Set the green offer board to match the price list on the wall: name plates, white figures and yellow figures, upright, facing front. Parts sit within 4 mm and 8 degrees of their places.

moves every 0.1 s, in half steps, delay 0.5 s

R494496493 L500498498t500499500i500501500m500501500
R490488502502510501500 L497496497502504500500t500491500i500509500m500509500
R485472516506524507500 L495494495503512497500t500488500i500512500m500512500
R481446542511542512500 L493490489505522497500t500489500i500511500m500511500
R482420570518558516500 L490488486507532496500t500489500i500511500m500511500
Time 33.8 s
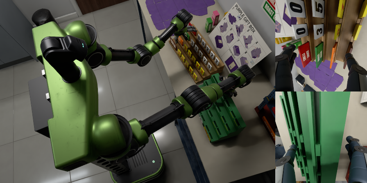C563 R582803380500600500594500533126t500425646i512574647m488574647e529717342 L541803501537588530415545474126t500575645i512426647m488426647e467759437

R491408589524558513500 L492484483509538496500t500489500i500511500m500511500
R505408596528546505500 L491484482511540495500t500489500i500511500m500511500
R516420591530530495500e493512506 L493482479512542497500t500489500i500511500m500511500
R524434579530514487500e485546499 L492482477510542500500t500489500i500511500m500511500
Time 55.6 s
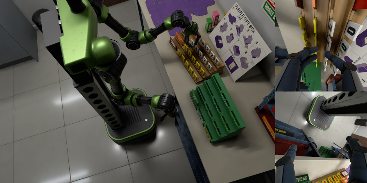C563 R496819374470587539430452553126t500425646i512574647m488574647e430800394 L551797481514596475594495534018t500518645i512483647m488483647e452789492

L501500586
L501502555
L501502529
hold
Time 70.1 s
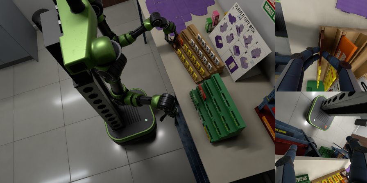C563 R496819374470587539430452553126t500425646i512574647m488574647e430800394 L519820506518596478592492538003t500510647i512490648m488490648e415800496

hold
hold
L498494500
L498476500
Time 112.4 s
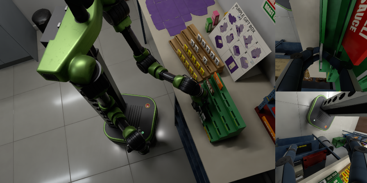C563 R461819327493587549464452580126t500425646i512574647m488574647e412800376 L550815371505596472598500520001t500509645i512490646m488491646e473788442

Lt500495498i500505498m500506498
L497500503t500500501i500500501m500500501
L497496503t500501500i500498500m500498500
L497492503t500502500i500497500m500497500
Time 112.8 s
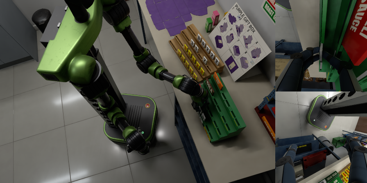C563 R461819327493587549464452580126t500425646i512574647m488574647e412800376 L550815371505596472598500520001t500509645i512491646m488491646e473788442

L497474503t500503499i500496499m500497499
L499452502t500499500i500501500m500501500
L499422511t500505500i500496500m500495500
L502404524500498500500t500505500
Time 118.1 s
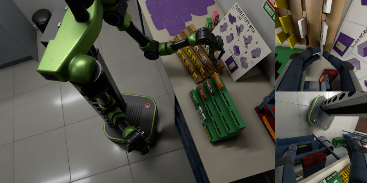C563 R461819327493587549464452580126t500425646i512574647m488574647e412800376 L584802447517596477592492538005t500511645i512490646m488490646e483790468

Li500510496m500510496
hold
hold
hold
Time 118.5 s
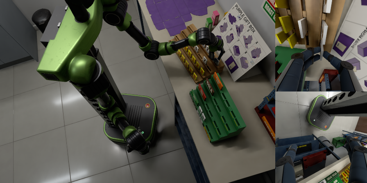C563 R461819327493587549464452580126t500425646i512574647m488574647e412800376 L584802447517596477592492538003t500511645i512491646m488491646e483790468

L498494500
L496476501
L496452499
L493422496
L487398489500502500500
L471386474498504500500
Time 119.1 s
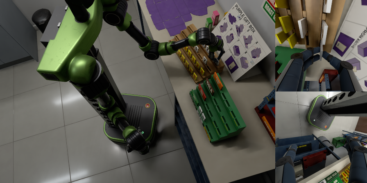C563 R461819327493587549464452580126t500425646i512574647m488574647e412800376 L584802447517596477592492538001t500509644i512491646m488491646e483790468

L452386454497504503500
L432404434497506503500
L421422414497506503500
L419446398495508503500
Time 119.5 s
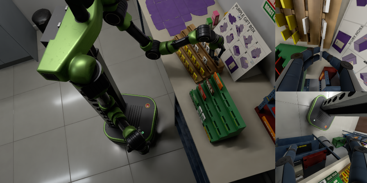C563 R461819327493587549464452580126t500425646i512574647m488574647e412800376 L584794447518596477592492538001t500509644i512491646m488491646e485789467

L427462386495508503500
L440476375495510503500
L457486366495510503500
L472496361495510503500
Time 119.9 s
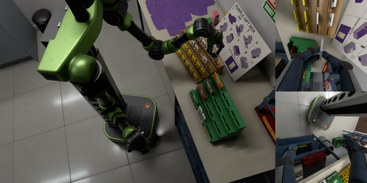C563 R461819327493587549464452580126t500425646i512574647m488574647e412800376 L576776439516596475593493535001t500509644i512491646m488491646e491785463

L484502360493508504500
L496508359493508504500
L502512359492508502500
L507522360494508501500
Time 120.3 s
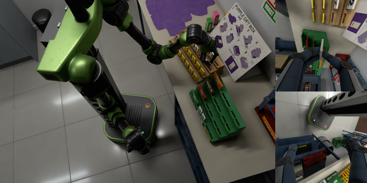C563 R461819327493587549464452580126t500425646i512574647m488574647e412800376 L565770422514595472595495532001t500509644i512491646m488491646e490784455

L508536366494508501500
L507556377494508501500
L506576389494506501500t500489495i500511495m500511495
L504592417496504501500
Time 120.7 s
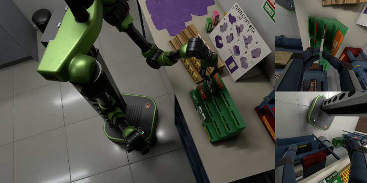C563 R461819327493587549464452580126t500425646i512574647m488574647e412800376 L561770396510594468596499526001t500509644i512491646m488491646e489780444

L504598441
L503588470498502500500
L499570488
L498542499
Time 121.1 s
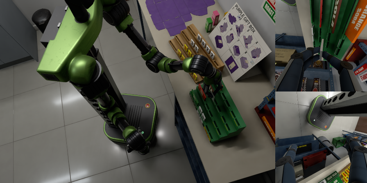C563 R461819327493587549464452580126t500425646i512574647m488574647e412800376 L562776375507594466597501522001t500509644i512491646m488491646e489776435

hold
hold
hold
hold
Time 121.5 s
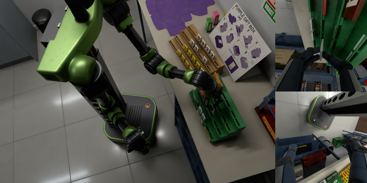C563 R461819327493587549464452580126t500425646i512574647m488574647e412800376 L563793363505593465598502520001t500509644i512491646m488491646e486776433

hold
hold
L499498504
hold
L499498504
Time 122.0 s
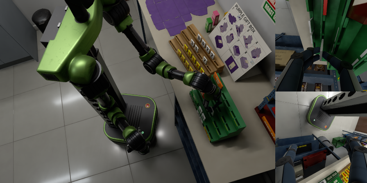C563 R461819327493587549464452580126t500425646i512574647m488574647e412800376 L563797362505593464598502520001t500509644i512491646m488491646e485778434

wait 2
L499510504498498500500
L499520504499496502500
L498524507
L496518509
L496512507502498500500
L497510503506498501500
L499514496513498501500
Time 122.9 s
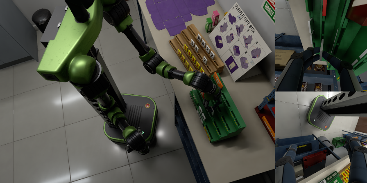C563 R461819327493587549464452580126t500425646i512574647m488574647e412800376 L563797363505593464598502520001t500509644i512491646m488491646e485778434

L500518492515500502500
L501514494513500501500
hold
hold
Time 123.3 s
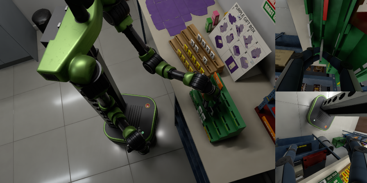C563 R461819327493587549464452580126t500425646i512574647m488574647e412800376 L563801364505593464598503522001t500509644i512491646m488491646e484779435

hold
Lt500492497i500509496m500508496
L496498501t500497499i500503499m500503499
L496494501t500501500i500499500m500499500
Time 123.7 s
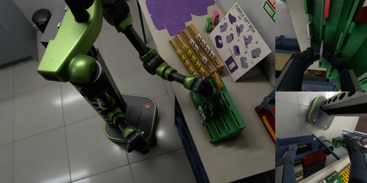C563 R461819327493587549464452580126t500425646i512574647m488574647e412800376 L563804362505596472597502522001t500509644i512491646m488491646e485777432

L496490501t500502500i500498500m500498500
L499474502t500503500i500497500m500497500
L497458505t500499500i500500499m500501500
L492452516t500504500i500495500m500495500
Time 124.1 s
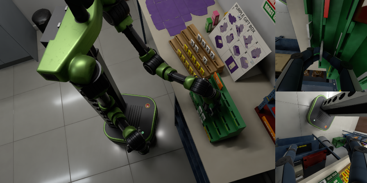C563 R461819327493587549464452580126t500425646i512574647m488574647e412800376 L563804362505596472597502523001t500509645i512491646m488491646e485777432

L484460535t500505500i500495500m500495500
L471472565500498500500
L461482592m500497500
L452486613501496498500
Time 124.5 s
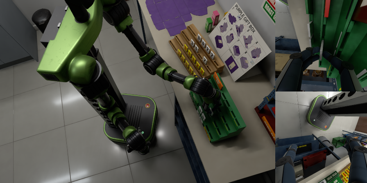C563 R461819327493587549464452580126t500425646i512574647m488574647e412800376 L563801362505596472597502523007t500512645i512489646m488489646e485777432

L446490625501496498500t500501500
L444494631501494498500i500499500
L447498635501494498500
L451500636503494497500
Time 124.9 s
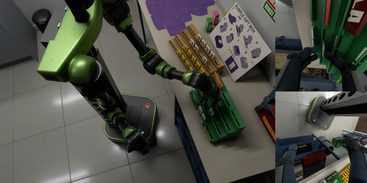C563 R461819327493587549464452580126t500425646i512574647m488574647e412800376 L560795368505596472597502523015t500516645i512484646m488484646e485778433

L458500638503494497500
L467502640503494497500
L477502642501492498500
L488502643503492495500
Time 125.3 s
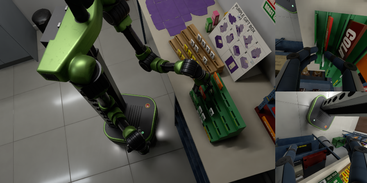C563 R461819327493587549464452580126t500425646i512574647m488574647e412800376 L552794389507596472597500526017t500518645i512483646m488483646e477787445

L496504643503492495500
L504506643503494495500
L512506641501494498500
L520506639501494498500
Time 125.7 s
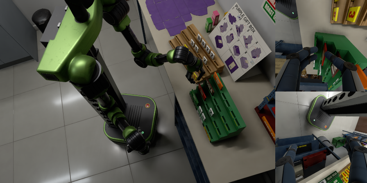C563 R461819327493587549464452580126t500425646i512574647m488574647e413800376 L546794412510596474596498529018t500518645i512483646m488483646e468794457

L526506638503494497500
L530508639503494497500
L532510636503494497500
L530512629
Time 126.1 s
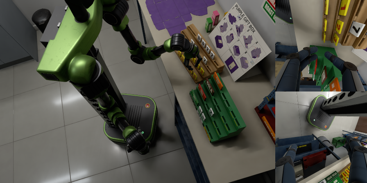C563 R461819327493587549464452580126t500425646i512574647m488574647e413800376 L546795436514596475594495533018t500518645i512483646m488483646e461798467

L526512615501496498500
L521516592501498498500
L514516566
L507514537
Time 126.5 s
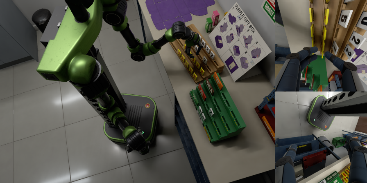C563 R461819327493587549464452580126t500425646i512574647m488574647e413800376 L550796456516596476593494536018t500518645i512483646m488483646e459798473

hold
hold
hold
L498498500
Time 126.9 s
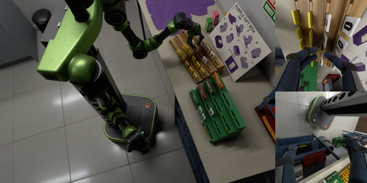C563 R461819328493587549464452580126t500425646i512574647m488574647e413800376 L556799478517596477592493538018t500518645i512483646m488483646e461798478

hold
hold
hold
L498498499
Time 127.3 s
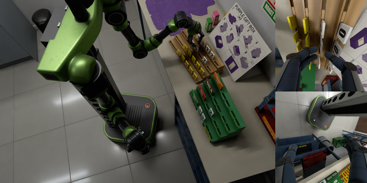C563 R461819327493587549464452580126t500425646i512574647m488574647e413800376 L557800481517596477592492538018t500518645i512483646m488483646e461798479

hold
hold
L498518499
L500534498
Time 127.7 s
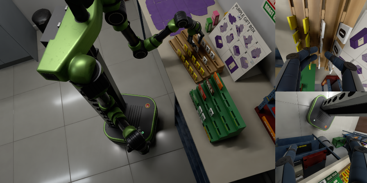C563 R461819328493587549464452580126t500425646i512574647m488574647e413800376 L557800481517596477592492538018t500518645i512483646m488483646e461798479

L500546498
L500540500
L498528500
hold
hold
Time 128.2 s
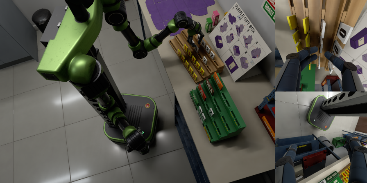C563 R461819327493587549464452580126t500425646i512574647m488574647e413800376 L557801481517596477592492538018t500518645i512483646m488483646e461798479

Lt500497500i500503500m500503500
L498500500i500504500m500504500
Lt500497500i500504500m500504500
Lt500496500i500504500m500504500
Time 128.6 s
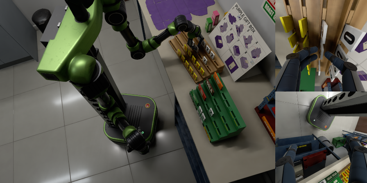C563 R461819327493587549464452580126t500425646i512574647m488574647e413800376 L557808481517596477592492538018t500518645i512483646m488483646e457799478

Li500504500m500504500
Lt500497500i500504500m500504500
Lt500496500i500504500m500504500
Li500505500m500505500
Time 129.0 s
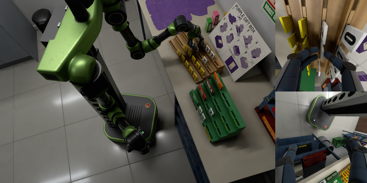C563 R461819327493587549464452580126t500425646i512574647m488574647e413800376 L557808481517596477592492538013t500515645i512486646m488486646e457799478

Lt500501500i500501500m500501500
Lt500496498i500504498m500504498
Lt500490495i500507496m500507496
Lt500486493i500509495m500509495
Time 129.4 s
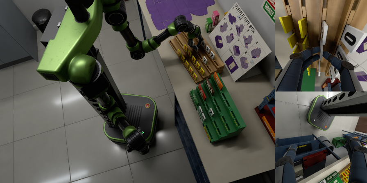C563 R461819327493587549464452580126t500425646i512574647m488574647e413800376 L557808481517596477592492538005t500512645i512490647m488490647e457799478

Lt500487494
Lt500488495m500509496
hold
hold
L498496500t500489495
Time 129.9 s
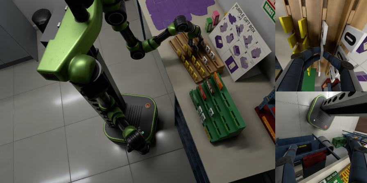C563 R461819327493587549464452580126t500425646i512574647m488574647e413800376 L557808481517596477592492538002t500511645i512492646m488492646e457799478

L498478500
L498458499
L495446489
L496446474
L493454446498502500500
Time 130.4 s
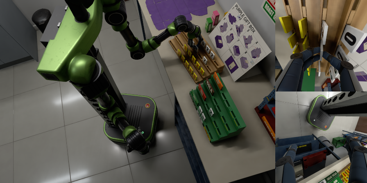C563 R461819327493587549464452580126t500425646i512574647m488574647e413800376 L557808481517596477592492538001t500510644i512491646m488492646e457799478

L492460419
L490466391497504503500
L489468373497506503500
L489470365495506503500
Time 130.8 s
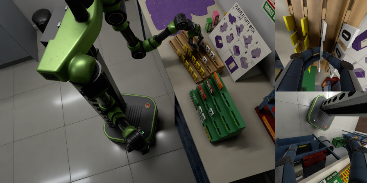C563 R461819328493587549464452580126t500425646i512574647m488574647e413800376 L557803480518596477592492538001t500510644i512491646m488492646e459799478

L489470363494508501500
L488472361494508501500
L490472360494508501500
L492472360495508503500
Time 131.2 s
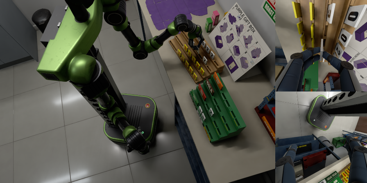C563 R461819328493587549464452580126t500425646i512574647m488574647e413800376 L556796469517596477593493537001t500510644i512491646m488492646e463798476

L495472361493508504500
L499472362493508504500
L503472363493508504500
L510472364495508503500
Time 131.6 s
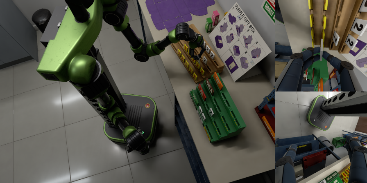C563 R461819327493587549464452580126t500425646i512574647m488574647e413800376 L554791446515595474594495533001t500510644i512491646m488492646e467797470

L514472363494508501500
L520472363494508501500
L525476366494508501500
L529494373494506501500
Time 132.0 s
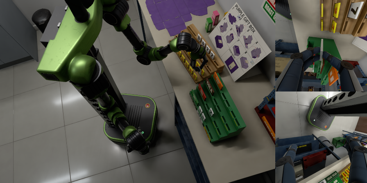C563 R461819327493587549464452580126t500425646i512574647m488574647e413800376 L553787422512595470596498529001t500510644i512491646m488492646e473793461

L528518386494504501500
L522550412496504501500
L514572441
L506576468498502500500
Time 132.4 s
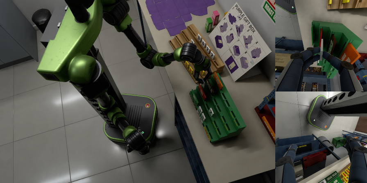C563 R461819327493587549464452580126t500425646i512574647m488574647e412800376 L555783398508594467597500525001t500510644i512491646m488492646e480787449

L503566487
L500542498
hold
hold
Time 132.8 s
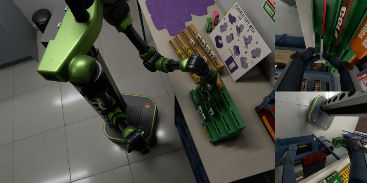C563 R461819327493587549464452580126t500425646i512574647m488574647e412800376 L559784378506593465598502522001t500510644i512491646m488492646e484781439

hold
hold
hold
hold
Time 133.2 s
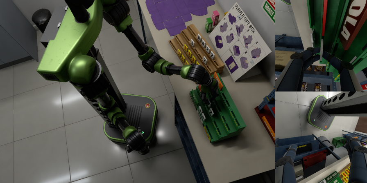C563 R461819327493587549464452580126t500425646i512574647m488574647e412800376 L560796373505593464598503521001t500510644i512491646m488492646e482783440

L499498504
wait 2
L497510503501498496500
L495522503500498492500
L493526506500498492500
L494520510501498496500
L496512507503498497500
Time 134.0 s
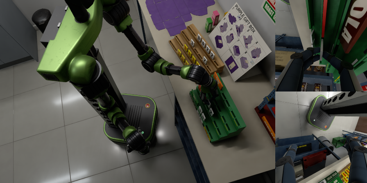C563 R461819327493587549464452580126t500425646i512574647m488574647e412800376 L560797374505593464598502521001t500510644i512491646m488492646e482783441

L499510502506500501500
L501514496513500501500
L502518491515500502500
L498514492513500501500
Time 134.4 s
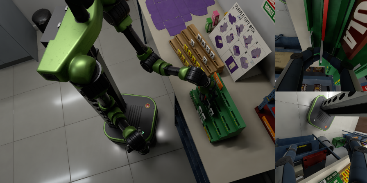C563 R461819327493587549464452580126t500425646i512574647m488574647e412800376 L560800374509593464598499522001t500510644i512491646m488492646e479785442

hold
L498500500
hold
hold
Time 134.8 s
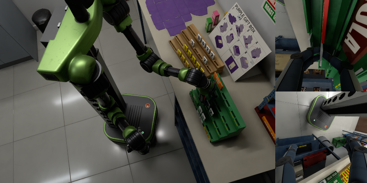C563 R461819327493587549464452580126t500425646i512574647m488574647e412800376 L560802374509594469598498522001t500510644i512491646m488492646e479785442

hold
hold
L497500503t500492497i500507498m500508497
L497498503t500497499i500502499m500503499
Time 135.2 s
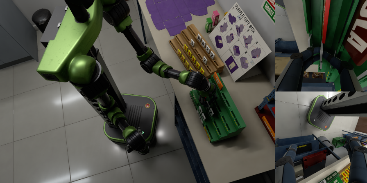C563 R461819327493587549464452580126t500425646i512574647m488574647e412800376 L560804373509596473598497522001t500510644i512491646m488492646e480784439

L497496503t500501500i500499500m500499500
L497490503t500502500i500498500m500498500
L499472502t500502500i500498500m500497500
L497454505t500499500i500501500m500500499
L491448521t500503500i500497500m500497500
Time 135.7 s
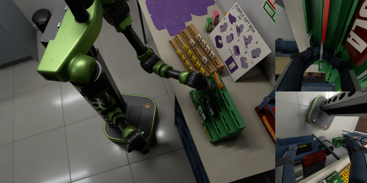C563 R461819327493587549464452580126t500425646i512574647m488574647e412800376 L560804373509596473598497522001t500510644i512491646m488492646e480784439

L480454544500498500500t500504500i500495500m500495500
L467462576t500505501
L456470604502496500500m500496501
L450476624502496500500t500502501i500498501
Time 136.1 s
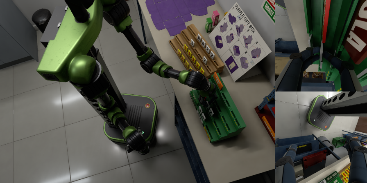C563 R461819327493587549464452580126t500425646i512574647m488574647e412800376 L560802373509596473598497522006t500512644i512489646m488490646e480784439

L451482634502496500500t500502500
L462486639502494500500m500499500
L473490643501494498500t500501500
L485492646501494498500
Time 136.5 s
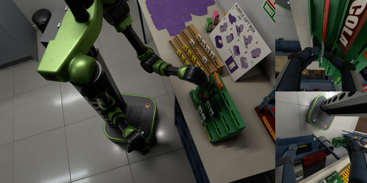C563 R461819327493587549464452580126t500425646i512574647m488574647e412800376 L557795379509596473597497523013t500515645i512485646m488486646e479784441

L493494646501494498500
L501496646502494500500
L509498644502492500500
L515500645502492500500
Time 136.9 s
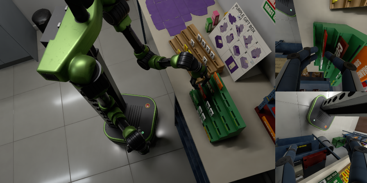C563 R461819327493587549464452580126t500425646i512574647m488574647e412800376 L550791400511596473597496525017t500518645i512483647m488484647e473791452

L519500644501492498500
L521500643501494498500
L523502643501494498500
L523502643501494498500
